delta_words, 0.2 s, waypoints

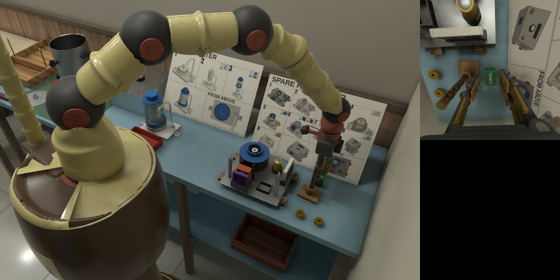R 368 914 836, 1 100 0, 50 0 87, 49. Base. Camera 969, -1 67 74, 100 2 0

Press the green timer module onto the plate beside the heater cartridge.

R right 1 down 5 away 1 tipaway 0 B500500500
